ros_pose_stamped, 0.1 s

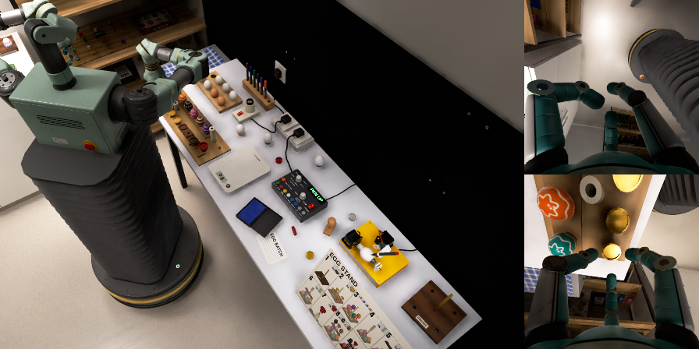R 506 -25 70, 0 0 -100, -42 91 0, 45, tips 0 -30 147, 26 16 147, -27 15 147. L 419 302 267, 0 0 -100, -1 -100 0, 10, tips 0 0 147, 16 -10 109, -16 -10 108. Base. Camera -777 -759 1362, 57 11 -81, 19 -98 0
right_pose: {position: {x: 0.5059, y: -0.0254, z: 0.0703}, orientation: {x: -0.216, y: 0.976, z: 0.002, w: 0.001}}
right_gripper: {position: 0.0451}
right_thumb: {thumb_x: 0.0000, thumb_y: -0.0304, thumb_z: 0.1466}
right_index: {index_x: 0.0263, index_y: 0.0156, index_z: 0.1468}
right_middle: {middle_x: -0.0266, middle_y: 0.0151, middle_z: 0.1465}
left_pose: {position: {x: 0.4190, y: 0.3021, z: 0.2665}, orientation: {x: 1.000, y: -0.003, z: 0.000, w: 0.002}}
left_gripper: {position: 0.0097}
left_thumb: {thumb_x: 0.0000, thumb_y: 0.0003, thumb_z: 0.1471}
left_index: {index_x: 0.0163, index_y: -0.0099, index_z: 0.1085}
left_middle: {middle_x: -0.0165, middle_y: -0.0097, middle_z: 0.1083}
base: {forward: 0.0000, left: 0.0000, turn_left: 0.000}

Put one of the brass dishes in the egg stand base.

right_pose: {position: {x: 0.5049, y: -0.0249, z: 0.0642}, orientation: {x: -0.216, y: 0.976, z: -0.002, w: 0.000}}
right_gripper: {position: 0.0449}
right_thumb: {thumb_x: 0.0000, thumb_y: -0.0310, thumb_z: 0.1466}
right_index: {index_x: 0.0261, index_y: 0.0155, index_z: 0.1460}
right_middle: {middle_x: -0.0267, middle_y: 0.0151, middle_z: 0.1465}
left_pose: {position: {x: 0.4189, y: 0.3011, z: 0.2669}, orientation: {x: 1.000, y: -0.003, z: 0.001, w: 0.002}}
left_gripper: {position: 0.0098}
left_thumb: {thumb_x: 0.0000, thumb_y: 0.0001, thumb_z: 0.1467}
left_index: {index_x: 0.0164, index_y: -0.0100, index_z: 0.1084}
left_middle: {middle_x: -0.0166, middle_y: -0.0098, middle_z: 0.1082}
